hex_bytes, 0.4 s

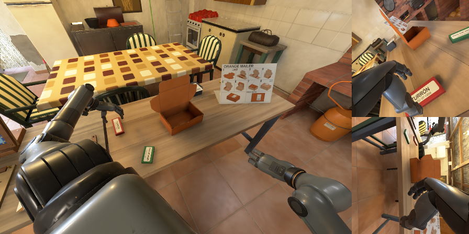R 371 536 248, 37 74 56, -83 -2 56, 59, tips 17 9 123, 27 84 125, 6 85 125, -16 85 121. L -392 593 565, 0 100 0, -88 0 -47, 79, tips 16 1 123, 28 -94 125, 6 -95 124, -17 -95 121. Base. Head 40 46. Camera 681, 0 71 70, 100 0 0

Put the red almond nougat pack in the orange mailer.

8008008008008008006388008008008008008008008008008008008007FE7FA84D8008008002C6800800800800800800800800800800800800800800800800800
